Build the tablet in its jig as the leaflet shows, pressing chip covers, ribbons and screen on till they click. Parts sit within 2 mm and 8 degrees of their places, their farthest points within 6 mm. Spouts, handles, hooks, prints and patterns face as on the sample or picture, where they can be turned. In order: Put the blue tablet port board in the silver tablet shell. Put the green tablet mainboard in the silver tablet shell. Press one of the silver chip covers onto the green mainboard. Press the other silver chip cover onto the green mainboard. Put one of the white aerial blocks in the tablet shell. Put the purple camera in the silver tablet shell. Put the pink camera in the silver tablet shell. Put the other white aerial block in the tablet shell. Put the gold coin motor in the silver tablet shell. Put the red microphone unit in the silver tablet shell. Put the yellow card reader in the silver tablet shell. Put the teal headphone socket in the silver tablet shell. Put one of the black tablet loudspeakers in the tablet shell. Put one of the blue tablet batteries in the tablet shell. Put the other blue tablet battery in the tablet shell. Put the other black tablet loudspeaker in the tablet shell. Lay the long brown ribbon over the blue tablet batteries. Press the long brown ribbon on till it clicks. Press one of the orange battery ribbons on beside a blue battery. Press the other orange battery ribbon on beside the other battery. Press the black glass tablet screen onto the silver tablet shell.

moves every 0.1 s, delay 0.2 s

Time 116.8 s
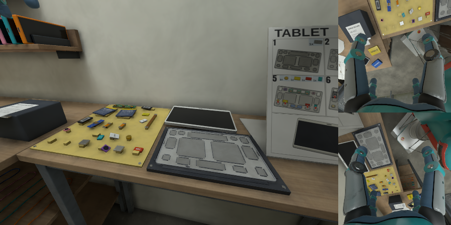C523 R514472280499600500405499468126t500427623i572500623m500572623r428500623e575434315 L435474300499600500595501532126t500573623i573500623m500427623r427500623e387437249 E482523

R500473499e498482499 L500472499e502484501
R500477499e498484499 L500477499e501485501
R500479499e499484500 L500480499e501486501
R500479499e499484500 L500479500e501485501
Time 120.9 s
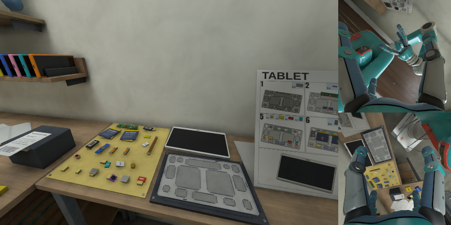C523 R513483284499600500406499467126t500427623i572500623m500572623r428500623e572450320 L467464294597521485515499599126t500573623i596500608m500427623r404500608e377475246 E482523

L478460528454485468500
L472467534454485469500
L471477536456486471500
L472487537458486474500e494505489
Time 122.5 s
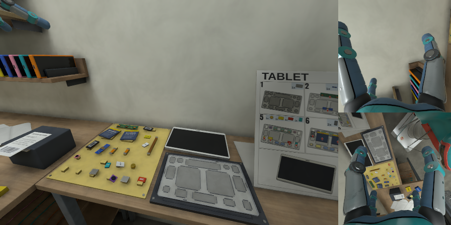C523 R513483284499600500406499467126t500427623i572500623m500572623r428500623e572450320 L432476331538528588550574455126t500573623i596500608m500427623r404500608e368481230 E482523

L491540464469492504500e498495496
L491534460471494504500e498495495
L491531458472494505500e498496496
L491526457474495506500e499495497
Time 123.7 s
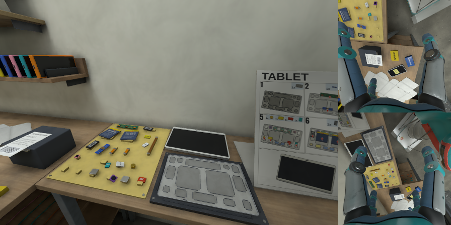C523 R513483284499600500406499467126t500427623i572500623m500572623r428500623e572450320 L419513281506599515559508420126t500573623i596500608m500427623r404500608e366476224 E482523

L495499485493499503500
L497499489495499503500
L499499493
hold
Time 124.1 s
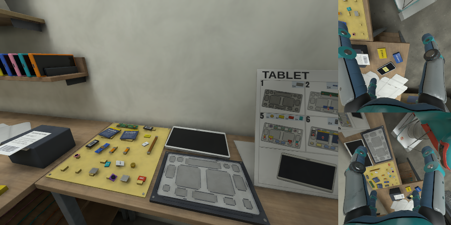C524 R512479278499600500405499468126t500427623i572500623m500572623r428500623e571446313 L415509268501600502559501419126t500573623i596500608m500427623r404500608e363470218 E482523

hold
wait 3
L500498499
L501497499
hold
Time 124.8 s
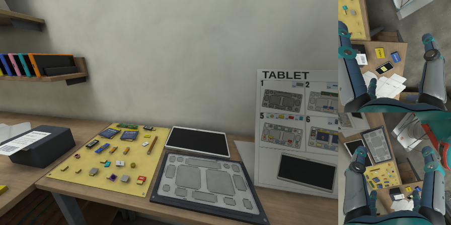C524 R512479278499600500405499468126t500427623i572500623m500572623r428500623e571446313 L415509267500600500558500419126t500573623i596500608m500427623r404500608e363470218 E482523

hold
L500499499
Rt500503500i497500500m500497500r503500500 Lt500497500m500503500
R501498501t500512500i489500500m500489500r511500500 Lt500488500m500512500
R501498505501500499500i488500500m500488500r512500500e504494499 Lt500488500m500512500
R501498510502500498500t500510499i489500499m500489499r511500499e507489497 L500499499499500500500t500489500m500511500e500503501
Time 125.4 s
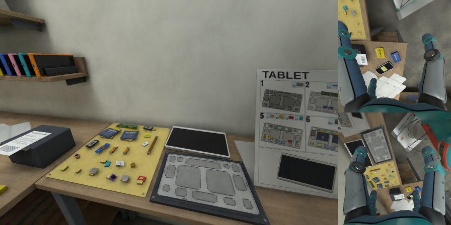C524 R512479278499600500405499468126t500428623i572500623m500572623r428500623e571446313 L415509267500600500558500419126t500572623i596500608m500428623r404500608e363470218 E482523

R501498515502500498500t500507499i490500499m500490499r510500499e510487495 Lt500493500m500511500
R501498521502500498500t500506500i489500500m500489500r511500500e511488494 Lt500494500m500511500
R502497525503500497500t500505500i488500500m500488500r512500500e509488494 Lt500495500m500511500
R502497529504500496500t500505500i488500500m500488500r512500500e508486493 Lt500495500m500511500
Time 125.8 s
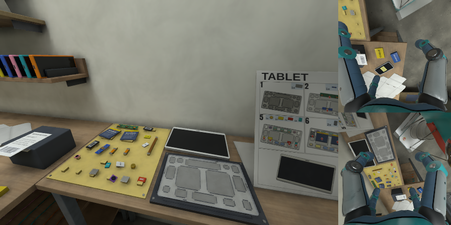C523 R513483289502600502406502467102t500442623i557500623m500557623r443500623e575447319 L416513272500600500560500420103t500558624i596500608m500442624r404500608e365475223 E482523

R502497532504500496500t500507500i488500500m500488500r512500500e506484492 Lt500494500m500511500
R502497534504500495500t500508500i489500500m500489500r511500500e504488494 Lt500492500m500512500
R502497535505500495500t500509500i495500500m500495500r505500500e501489495 Lt500492500m500512500
R502497534505500495500t500509500i496500500m500496500r504500500e499490495 Lt500492500m500512500
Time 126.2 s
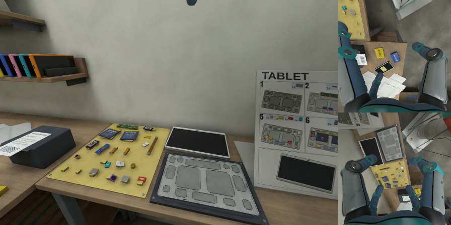C523 R514482302507600506406509467082t500448623i544500623m500544623r456500623e579440316 L416513272500600500560500420083t500552624i596500608m500455624r404500608e365475223 E482523

R502496533504500496500t500510500e498490495 Lt500493500m500513500
R503497530504500496500t500502500i493500499m500493499r507500499e497493497 L500499499500501500500t500489500m500513500
R502497528504500496500t500502500i499500500m500499500r501500500e495497499 L500498499t500488500m500513500
R501498523503500497500t500503499i496500499m500496499r504500499e495497499 Lt500487499m500507499
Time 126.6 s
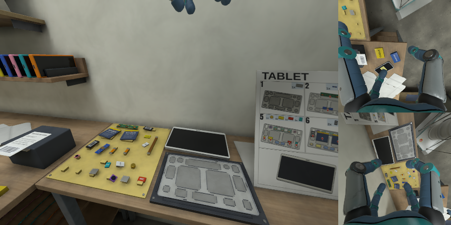C523 R514481317514598512407517468065t500459623i538500623m500538623r462500623e578436314 L416513272500600500560500420060t500542624i596500608m500469624r404500608e365475223 E482523

R501497518503500498500t500503500i502500500m500502500r498500500e496493496 Lt500487499m500507499
R501497512502500498500e497494497 Lt500487500
R501498507501500499500e497498499 Lt500496500m500503499
Lt500497498i498500502m500509497r502500502
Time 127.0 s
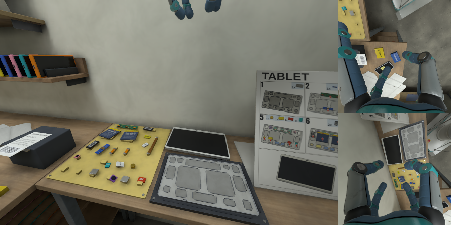C523 R515481328519597517408523469058t500463623i534500623m500534623r466500623e577434313 L416513272500600499559500419034t500527623i596500608m500480623r404500608e365475223 E482523

R501499500 Lt500496500i500500501m500501500r500500501
Lt500495499i499500501m500504499r501500501
Lt500492497i497500503m500508496r503500503
R500499499 Lt500500501i500500499m500498501r500500499
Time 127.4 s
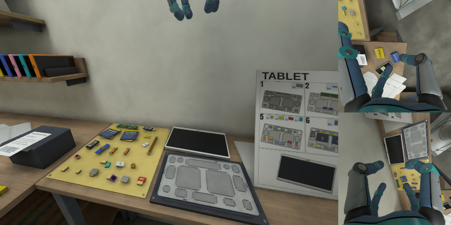C523 R515481331520596517408524469060t500463623i536500623m500536623r464500623e576433312 L416513272500600499559500419021t500520622i596500609m500486622r404500609e365475223 E482523

Lt500498499i501500499m500503499r499500499
R500498499 Lt500502502i503500497m500494503r497500497
Li502500498r498500498
R500498498
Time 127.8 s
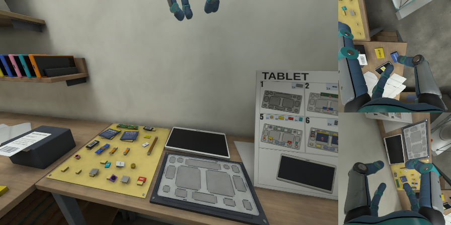C523 R515481331520596518408524469060t500463623i536500623m500536623r464500623e576433312 L416513272500600500559500419015t500516622i594500610m500488621r406500610e365475223 E482523

hold
hold
hold
B503500499
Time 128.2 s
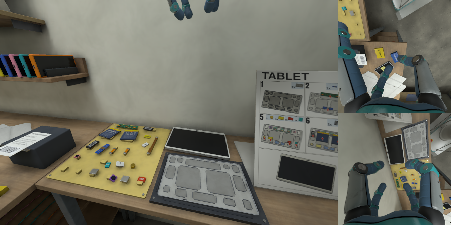C523 R515481330520596517408524469060t500463623i536500623m500536623r464500623e576433312 L416513272500600500559500419020t500517623i596500608m500484623r404500608e365475223 E482523

B514500496
R500499501 B525500492
B528500489
B520500490
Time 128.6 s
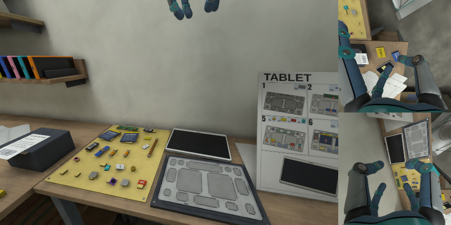C523 R515480332519596518408524469060t500463623i536500623m500536623r464500623e575433314 L416513273500600500559500419020t500517623i596500608m500484623r404500608e365475224 E482523

B508499491
B501499485
R501497496501500500500 B499498468
R500501503 L500500503 B499498451
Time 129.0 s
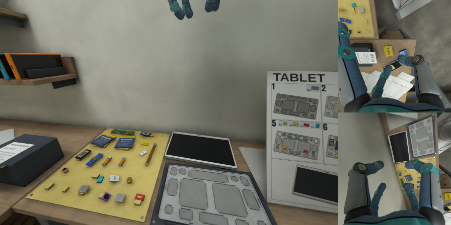C523 R514476326520596517407524471060t500463623i536500623m500536623r464500623e575429306 L414508270500600499557499418020t500517623i596500608m500484623r404500608e361470222 E482523

R502501503 L501500504 B500498444
B500496451
B499494470
hold
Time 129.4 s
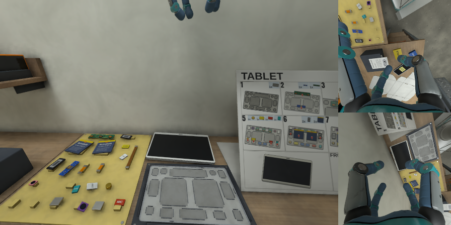C523 R516478325520596517407525472060t500463623i536500623m500536623r464500623e575431306 L415511270500600500556500417020t500517623i596500608m500484623r404500608e362473220 E482523

R498499499 L500499498 B500492495
B499491498
B498491498
R501498498 B498491496
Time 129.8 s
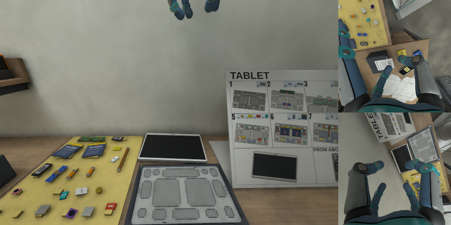C524 R513476327520596517408525471060t500463623i536500623m500536623r464500623e574429308 L413508271500600499557500418020t500517623i596500608m500484623r404500608e361470223 E482523

B498491493
L500499499 B498490491
B498490490
B497490489
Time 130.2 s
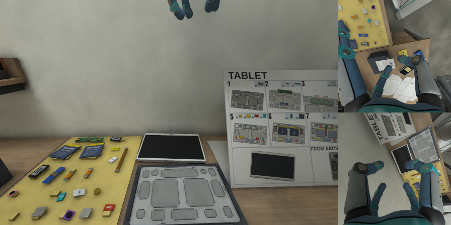C524 R513476327520596517407525471060t500463623i536500623m500536623r464500623e574429308 L413509271500600499557499418020t500517623i596500608m500484623r404500608e361470223 E482523

B497489488
B497489485
B497488485
B497488484
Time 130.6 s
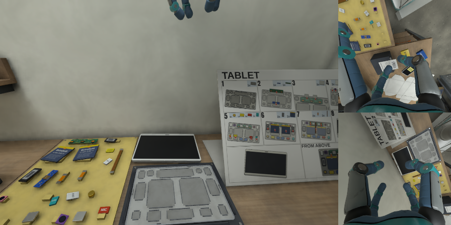C524 R514476327520596517407525471060t500463623i536500623m500536623r464500623e574429308 L413509271500600500557500418020t500517623i596500608m500484623r404500608e361470223 E482523

B497487484
B497486484
B496485483
B496484483
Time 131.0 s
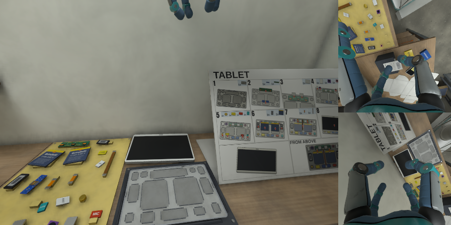C524 R514477327520596517407525471060t500463623i536500623m500536623r464500623e574429308 L414509271500600499557500418020t500517623i596500608m500484623r404500608e362471223 E482523

B497484480
B497483481
R501499501 L501499501 B497482484
B497482482
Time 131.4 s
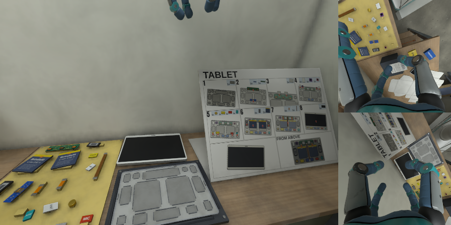C523 R514477327520596517407525471060t500463623i536500623m500536623r464500623e574430308 L414509272500600500557500418020t500517623i596500608m500484623r404500608e361471223 E482523

B497481484
B496480484
B497479483
B497479480
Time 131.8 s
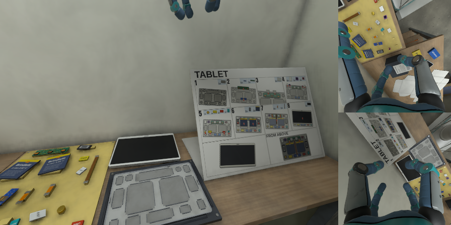C524 R513478328520596517407525471060t500463623i536500623m500536623r464500623e573430309 L413510272500600499557500418020t500517623i596500608m500484623r404500608e360472224 E482523

B497478486
B498477486
B498477486
B498476490
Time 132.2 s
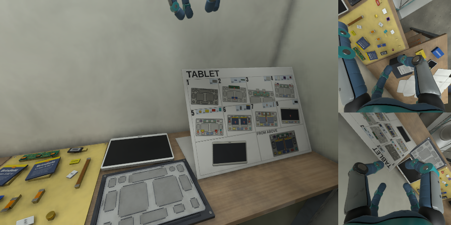C524 R513478328520596517407525472060t500463623i536500623m500536623r464500623e573430308 L413510272500600499557499418020t500517623i596500608m500484623r404500608e360472224 E482523

B498475489
B498475490
B498474491
B499474491
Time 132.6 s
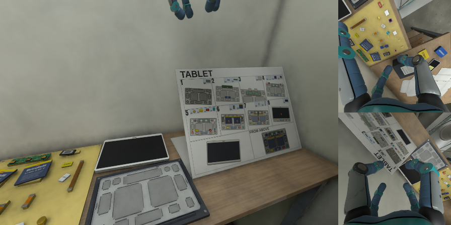C524 R510480325520596518408525469060t500463623i536500623m500536623r464500623e571433306 L411513267500600499558499419020t500517623i596500608m500484623r404500608e360475218 E482523

B499474493
B499473498
hold
hold
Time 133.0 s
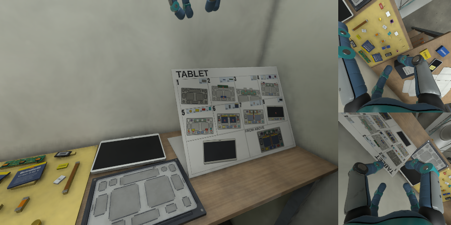C524 R510480325520596518408525469060t500463623i536500623m500536623r464500623e571433306 L411513267500600499559500419020t500517623i596500608m500484623r404500608e359475218 E482523

hold
B500500500
hold
hold
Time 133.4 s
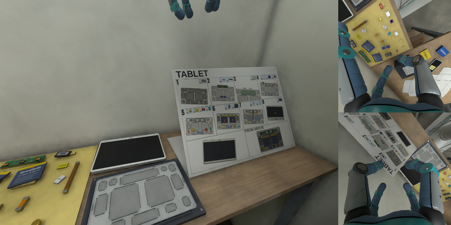C524 R510480325520596518408525469060t500463623i536500623m500536623r464500623e571433306 L411513267500600499559500419020t500517623i596500608m500484623r404500608e359475218 E482523

hold
hold
hold
hold
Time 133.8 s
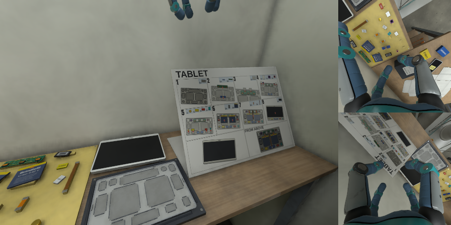C524 R510480325520596518408525469060t500463623i536500623m500536623r464500623e571433306 L411513267500600500559500419020t500517623i596500608m500484623r404500608e359475218 E482523

hold
hold
hold
hold
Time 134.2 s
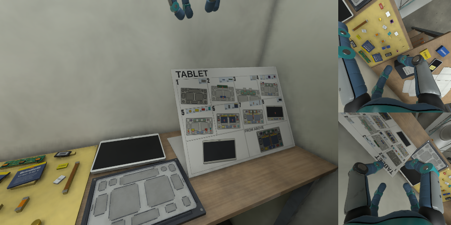C524 R510480325520596518408525469060t500463623i536500623m500536623r464500623e571433306 L411513267500600500559500419020t500517623i596500608m500484623r404500608e359475218 E482523

hold
hold
hold
hold
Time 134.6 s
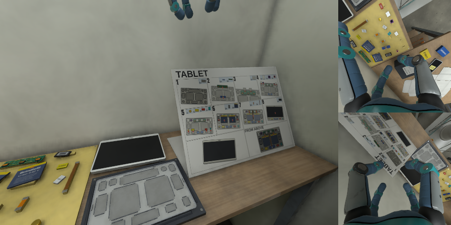C524 R510480325520596518408525469060t500463623i536500623m500536623r464500623e571433306 L411513267500600500559500419020t500517623i596500608m500484623r404500608e359475218 E482523

E502502
E519513
E548534
E578556
E598570
E598570
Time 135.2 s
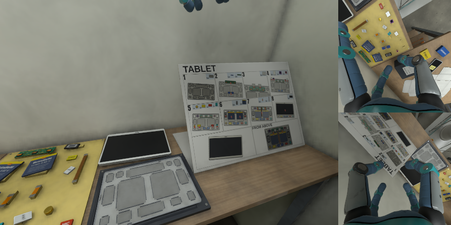C525 R518477325521596517406525475060t500463623i536500623m500536623r464500623e577430303 L416510273500600500554500416020t500517623i596500608m500484623r404500608e362472227 E486526

E578555
hold
hold
hold
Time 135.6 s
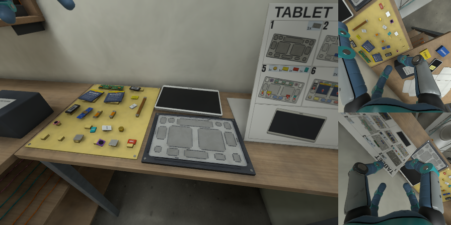C541 R554470316526596507404525512060t500463623i536500623m500536623r464500623e600423273 L439503307500600500518500402020t500517623i596500608m500484623r404500608e372465285 E509543

hold
hold
hold
hold
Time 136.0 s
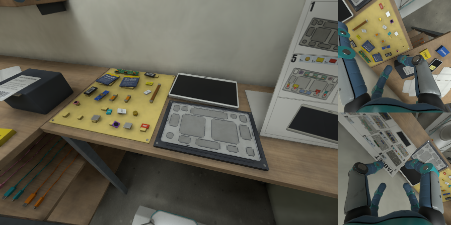C545 R563469308526596505406525523060t500463623i536500623m500536623r464500623e605422260 L449502311500600500507500400020t500517623i596500608m500484623r404500608e379464297 E513546

L499508502500502500500t500507500m500493500
L499518506500505500500t500513500m500486500
L499528509500508500500
L498535512500509500500m500491500
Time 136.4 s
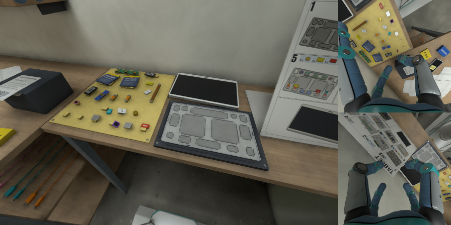C545 R563469308526596505406525523060t500463623i536500623m500536623r464500623e605422260 L449503312500600500505500400022t500518623i596500608m500483623r404500608e379465297 E513546

L497540514500510500500
L498543515501512499500
L498544515501512499500
L497543515500511500500
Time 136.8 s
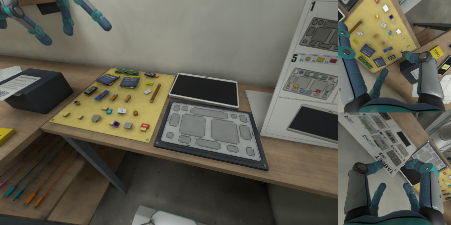C545 R563469308526596504406525523060t500463623i536500623m500536623r464500623e605422260 L448519317499600499492499400046t500530623i596500608m500471623r404500608e379473297 E513546

L497543515500511500500
L498543514501512500500
L498541513501511500500
L498537511501510500500
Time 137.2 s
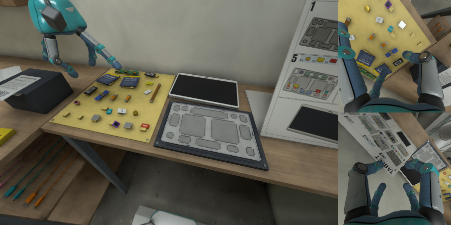C545 R563469308526596505406525523060t500463623i536500623m500536623r464500623e605422260 L447539324500600499474499403046t500530623i596500608m500470623r404500608e380482296 E513546

L499529507501508500500
L500519504500505499500
L500509501
hold
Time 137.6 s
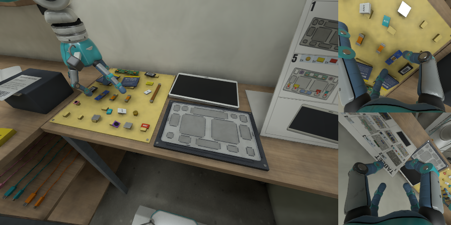C545 R563469308526596504406525523060t500463623i536500623m500536623r464500623e605422260 L446555329500600500460500408046t500530623i596500608m500470623r404500608e383490295 E513546

hold
hold
hold
L499501500501500500500
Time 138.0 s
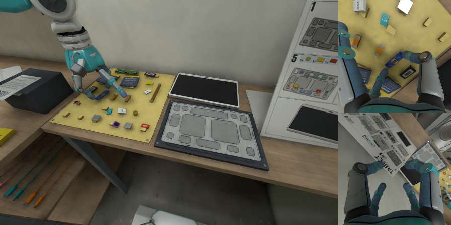C545 R563469308526596504406525523060t500463623i536500623m500536623r464500623e605422260 L446558330500600500458500409046t500530623i596500608m500470623r404500608e383491295 E513546

L499504500
L500504500
L500503500
L500501499
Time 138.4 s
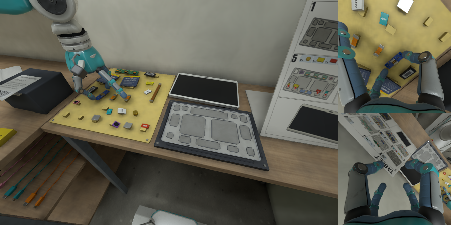C545 R563469308526596504406525523060t500463623i536500623m500536623r464500623e605422260 L446559330500600501458501409046t500530623i596500608m500470623r404500608e383492295 E513546

hold
Lt500496500m500504500
Lt500495500m500505500
hold
